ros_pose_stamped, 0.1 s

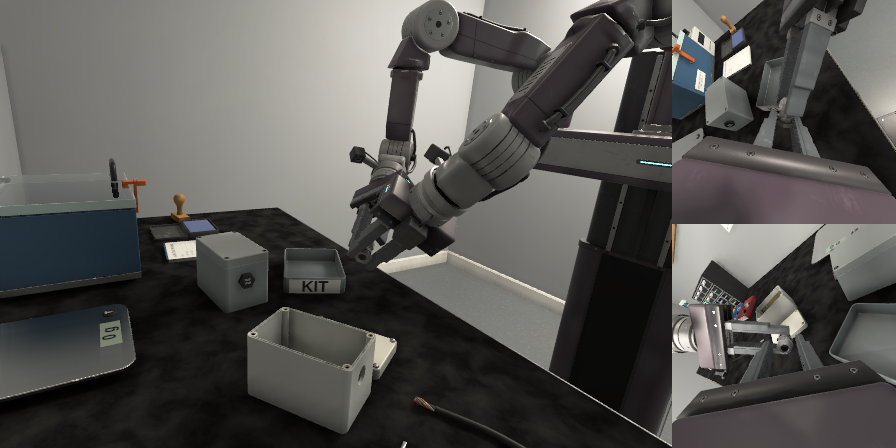R 536 -141 972, 66 60 -45, 36 -78 -52, 40. L 558 -117 958, 15 -70 -70, -74 39 -55, 25. Camera 907 354 1176, -51 -82 -28, -86 51 6
right_pose: {position: {x: 0.5358, y: -0.1411, z: 0.9717}, orientation: {x: -0.851, y: -0.054, z: -0.406, w: 0.329}}
right_gripper: {position: 0.0400}
left_pose: {position: {x: 0.5579, y: -0.1173, z: 0.9575}, orientation: {x: 0.405, y: -0.829, z: 0.375, w: 0.091}}
left_gripper: {position: 0.0254}

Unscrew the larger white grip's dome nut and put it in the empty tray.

right_pose: {position: {x: 0.5351, y: -0.1410, z: 0.9706}, orientation: {x: -0.835, y: 0.168, z: -0.308, w: 0.424}}
left_pose: {position: {x: 0.5579, y: -0.1173, z: 0.9577}, orientation: {x: 0.405, y: -0.829, z: 0.376, w: 0.091}}
left_gripper: {position: 0.0000}
